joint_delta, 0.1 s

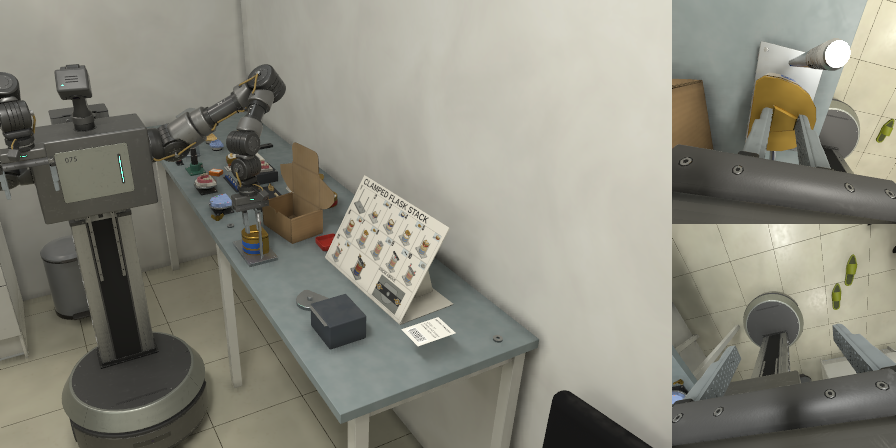R joints 142 31 -89 126 -84 53 -171, 342 -181 350, 0 0 -100, 0 -100 0, 110. L joints -25 125 8 138 -49 1 -29, 360 428 92, 12 -1 -99, 0 -100 1, 29. Torso joints 699. Base. Camera 2083 -128 1039, -79 40 -46, 45 89 -1

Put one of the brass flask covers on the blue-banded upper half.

R500500500500500500500500 L487499502500504489501485 B500500500
